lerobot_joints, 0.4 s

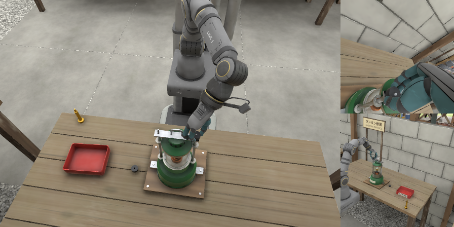R joints 2 20 24 80 -44 70 77, 550 57 290, -1 0 -100, 70 -72 -1, 18, tips 16 24 104, 18 53 105, 3 55 104. Torso joints 475. Base. Camera 907 44 868, -59 -11 -80, -15 99 -2
{"j1.pos": 2.1, "j2.pos": 19.8, "j3.pos": 24.2, "j4.pos": 80.5, "j5.pos": -44.0, "j6.pos": 70.3, "j7.pos": 77.1, "grip.pos": 22, "thumb_x.pos": 15.6, "thumb_y.pos": 23.6, "thumb_z.pos": 103.7, "index_x.pos": 17.9, "index_y.pos": 53.4, "index_z.pos": 104.9, "middle_x.pos": 3.1, "middle_y.pos": 54.9, "middle_z.pos": 104.2, "t1.pos": 475.0, "forward.pos": 0.0, "left.pos": 0.0, "turn_left.pos": 0.0}

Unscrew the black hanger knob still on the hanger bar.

{"j1.pos": 30.5, "j2.pos": 11.9, "j3.pos": 39.0, "j4.pos": 92.3, "j5.pos": -6.6, "j6.pos": 41.9, "j7.pos": -1.9, "grip.pos": 4, "thumb_x.pos": 13.3, "thumb_y.pos": 43.9, "thumb_z.pos": 96.0, "index_x.pos": 17.0, "index_y.pos": 39.7, "index_z.pos": 100.1, "middle_x.pos": 3.6, "middle_y.pos": 49.2, "middle_z.pos": 101.8, "t1.pos": 475.3, "forward.pos": -0.2, "left.pos": 0.0, "turn_left.pos": 0.0}
